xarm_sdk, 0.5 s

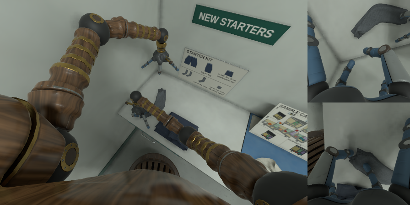R 521 199 821, 2 -4 -100, 60 -80 5, 50, tips 0 -35 179, 146 0 158, 0 35 178, -146 0 158. L 836 91 1073, 0 0 -100, -100 -6 0, 46, tips 0 32 179, 146 0 157, 0 -33 179, -146 0 158. Base. Head 10 58. Camera 107 14 1736, 52 9 -85, 18 -98 0
right.set_servo_cartesian([521.4, 199.4, 821.4, 177.3, 0.5, 37.1])
right.set_gripper_position(218)
right.move_thumb(0.0, -34.9, 178.8)
right.move_index(145.8, 0.0, 157.7)
right.move_middle(-0.1, 34.7, 178.4)
right.move_ring(-145.9, 0.0, 157.5)
left.set_servo_cartesian([836.5, 90.7, 1072.6, 180.0, -0.1, -86.6])
left.set_gripper_position(198)
left.move_thumb(0.0, 32.4, 178.9)
left.move_index(146.1, 0.0, 157.5)
left.move_middle(-0.4, -32.8, 179.1)
left.move_ring(-146.0, 0.0, 157.6)
base.move(0.0, 0.0, 0.0)
head.move(10.1, 58.1)

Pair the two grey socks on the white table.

right.set_servo_cartesian([521.9, 199.0, 816.9, 177.4, 0.4, 37.1])
right.set_gripper_position(217)
right.move_thumb(0.0, -35.4, 178.6)
right.move_index(145.9, 0.0, 157.6)
right.move_middle(-0.1, 34.7, 179.3)
right.move_ring(-145.3, 0.0, 158.2)
left.set_servo_cartesian([836.3, 90.6, 1074.0, 180.0, -0.1, -86.6])
left.set_gripper_position(199)
left.move_thumb(0.0, 32.5, 179.2)
left.move_index(145.6, 0.0, 158.0)
left.move_middle(-0.4, -32.9, 178.7)
left.move_ring(-146.4, 0.0, 157.5)
base.move(-0.1, 0.1, 0.0)
head.move(9.9, 58.1)
